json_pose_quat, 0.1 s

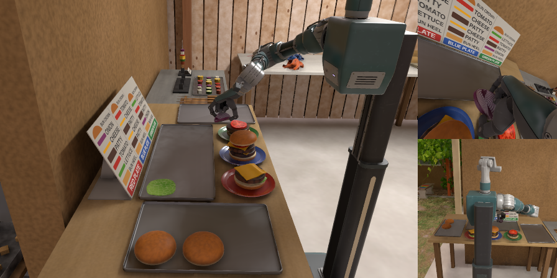R 447 -148 138, 0 0 -100, 89 -46 0, 36, tips 15 11 111, 15 82 111, 6 43 73, -10 41 65, -21 40 58. Base. Camera 517 1080 639, -1 -90 -43, -100 0 2
{"arm": {"position": [0.447, -0.148, 0.138], "rotation": [0.002, 0.853, 0.521, 0.000], "gripper": 0.036, "thumb": [0.015, 0.011, 0.111], "index": [0.015, 0.082, 0.111], "middle": [0.006, 0.043, 0.073], "ring": [-0.010, 0.041, 0.065], "little": [-0.021, 0.040, 0.058]}, "base": [0.000, 0.000, 0.000]}

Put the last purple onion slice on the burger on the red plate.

{"arm": {"position": [0.431, -0.094, 0.139], "rotation": [0.001, 0.844, 0.536, 0.000], "gripper": 0.033, "thumb": [0.015, 0.013, 0.111], "index": [0.015, 0.079, 0.110], "middle": [0.006, 0.043, 0.072]}}
